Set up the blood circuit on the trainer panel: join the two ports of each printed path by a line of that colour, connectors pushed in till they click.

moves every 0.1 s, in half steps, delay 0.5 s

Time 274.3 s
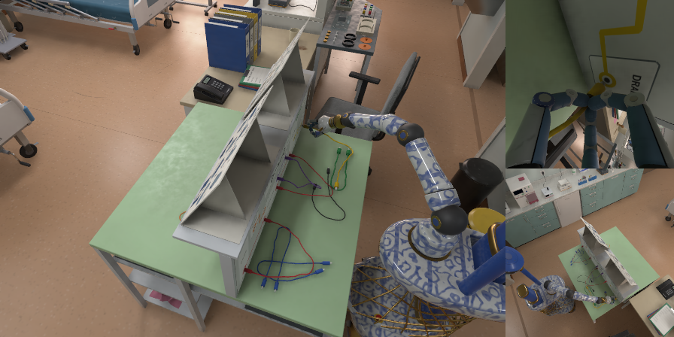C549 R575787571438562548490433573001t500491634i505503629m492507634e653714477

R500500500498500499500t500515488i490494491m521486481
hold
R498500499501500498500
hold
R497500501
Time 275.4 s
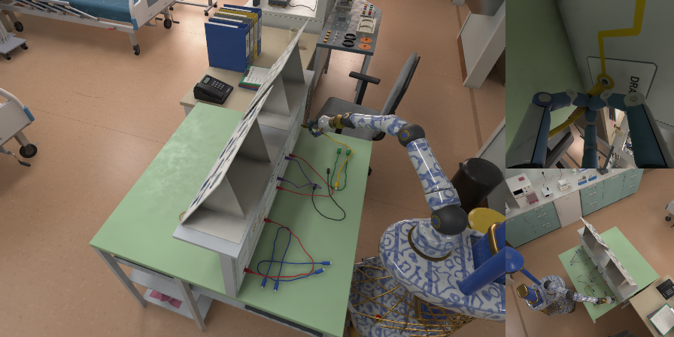C549 R574787571436560547489432573001t500491634i505503629m492506634e655716479

R486500503
R482500503
R481500505
R478500506
R474500505
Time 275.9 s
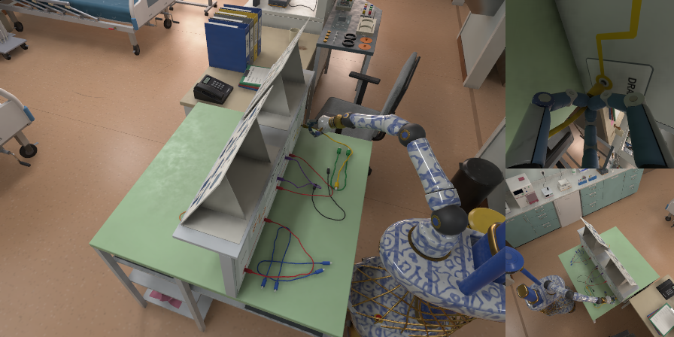C549 R574786570436560547489432573001t500491634i505503628m492506634e655716478

R471500506
R469502505
R466504506
R464504506
R495504501500500500500 B500500500
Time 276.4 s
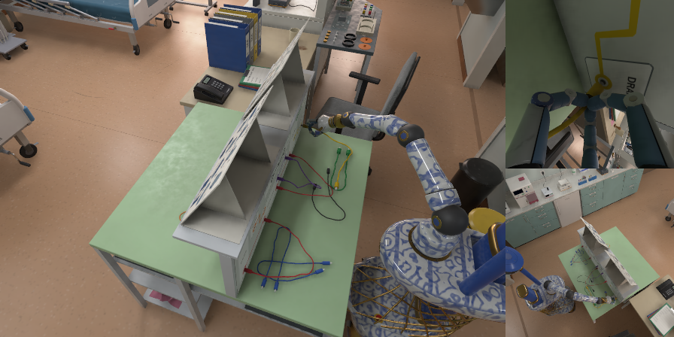C549 R573786571436561547489432573001t500490633i505502627m492506634e654716478

hold
R493506503
hold
hold
hold
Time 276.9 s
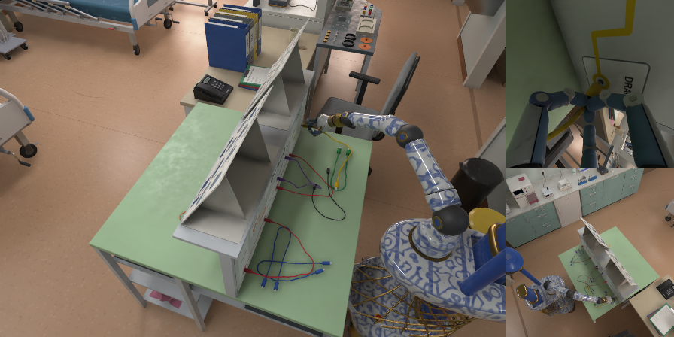C549 R573785572437561548490432573002t500488632i504501626m491504633e652717478

R496500500
R502502497499500497500
R510502495496504488500
R515500495492508479500
R509496496495508485500
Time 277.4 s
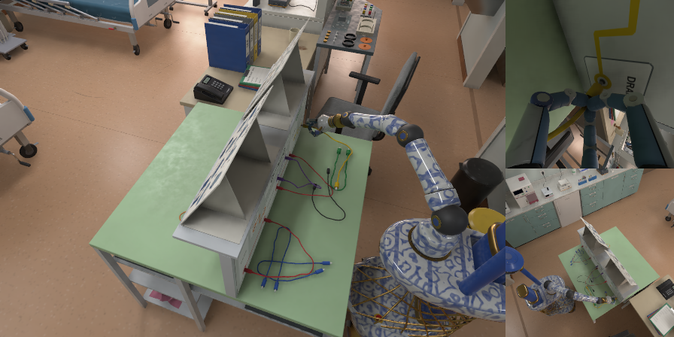C549 R573786571437561548490432573001t500489633i504502627m491505634e654716478

R503496499499504495500
Rt500512492i494497496m516489487
Ri495497496
hold
R498502499501496505500t500510493i497498497m514490489
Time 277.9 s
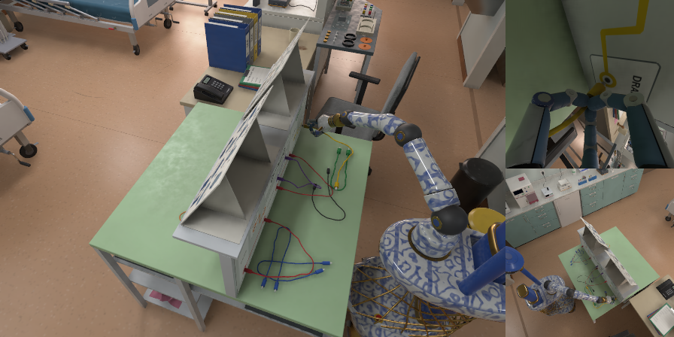C549 R575787570443567547486435575001t500491633i505503628m492506634e649713476

R495502497504492512500t500507495i500499500m510492492
R497502498507490516500t500506496i502501501m508493494
R494500499507490516500
R493498500504492509500
R495500501
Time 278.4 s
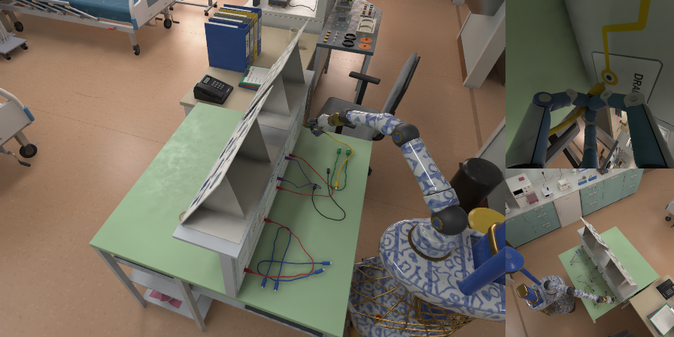C549 R576786571446569548486436576001t500491634i505503629m492506634e647712475

R495500501
R493500503
R495500501501500503500
R495500501503498507500
R495500501502496508500
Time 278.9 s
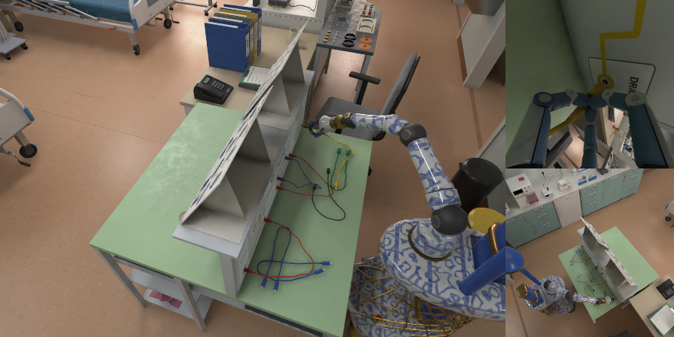C549 R574787570435560546487431572002t500491634i507504630m492506635e657716479

R495500501502498508500t500506496
R492500502503498507500
R492500502501496505500
R500500500500500500500i499500500m509493494
R504500498500500500500
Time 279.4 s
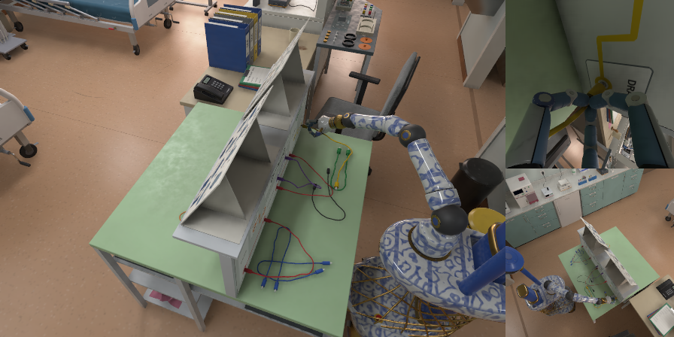C549 R573786571433558546488430571002t500491634i507504630m492506635e658718480

R501500498
hold
hold
hold
R501498498
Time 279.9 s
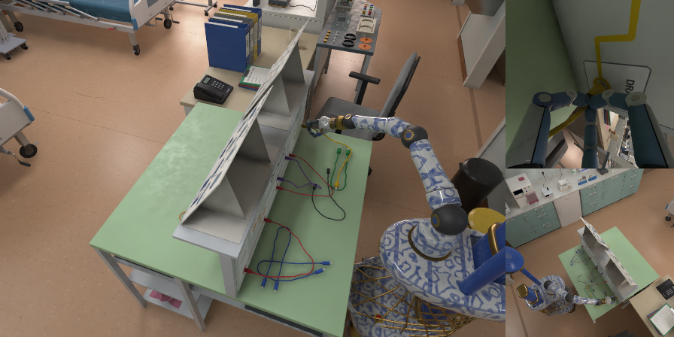C549 R572786571430554546490429570003t500490634i507504630m492506635e661720481

R501494498501500503500
R499492497
R496494500
R493496500
R489498503t500507495i499499499m510493493
R486500503i498499499m510493492
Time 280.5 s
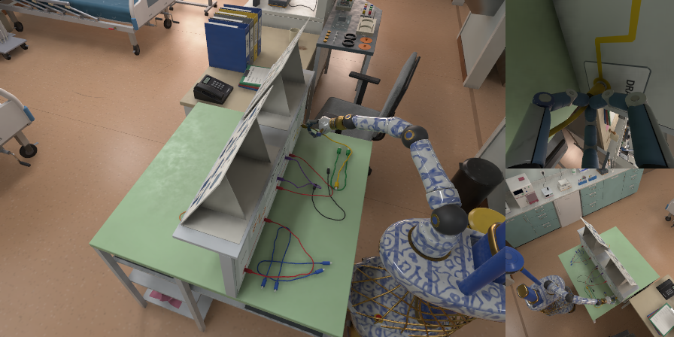C549 R572787570429554545490429570002t500490634i507504630m492506635e661721481

R485500502t500508495i498498498m511492492
R484500504t500509494i497498498m512492491
R481500505
R479500504t500510494i496498497m513491490
R477500503m514491490
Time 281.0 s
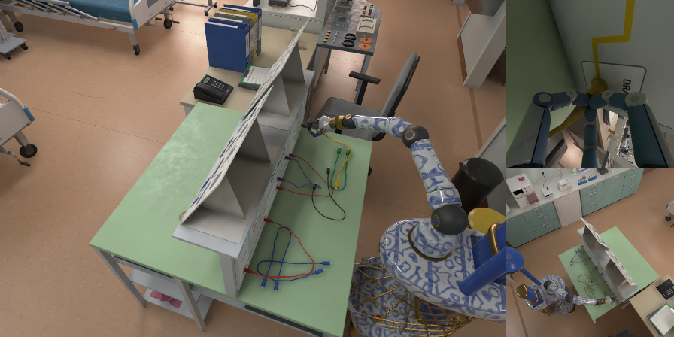C549 R572785571429553546491429569002t500490634i507504630m492506635e661721481

R475500503t500512493i495498496m515491489
R472500504
R469502505t500513492i494497496m516490488
R471500506
R468500507t500514492i493497495m518490487
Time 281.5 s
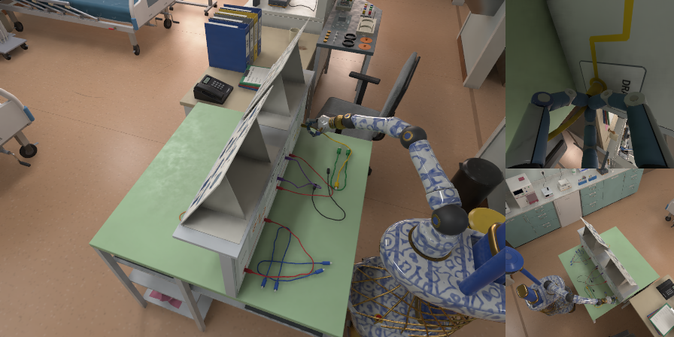C549 R571785572429553546491429569002t500489634i506503629m492506634e660721481

R464500506
R496504502500500500500t500516491i492497495m519490486
R497504501
Rt500517489i491496493m520489484
Ri491495492m521488483
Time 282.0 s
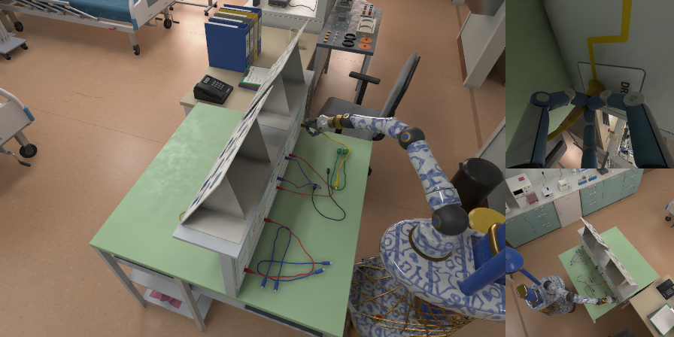C549 R570785572429554546491429570002t500488633i505502628m491505633e658722481

hold
Rt500517488i490495491m522487481
hold
R493500500t500513490i493497494m517490485
R497500501t500503495i502502500m505497493
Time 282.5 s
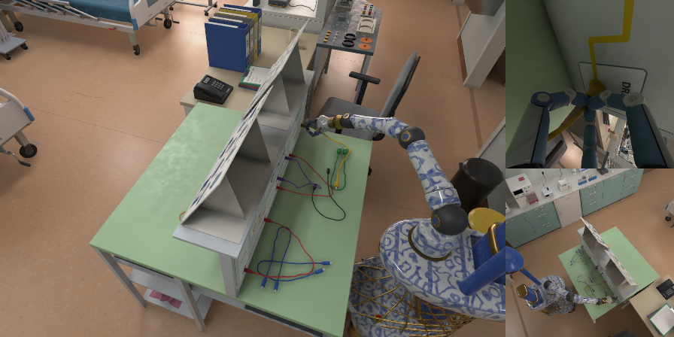C549 R570786572429554546491429570002t500489634i505502628m491505634e658722481

R501500498t500494499i510506504m494503498
R504500498t500492499i511507504m492504499
R509498496t500491500i510506504m491504500
R513496494t500495500m494503501
R518494490498498499500t500499500m498501500
R525490489
R534484478498494499500m501500500
R545474468497488501500
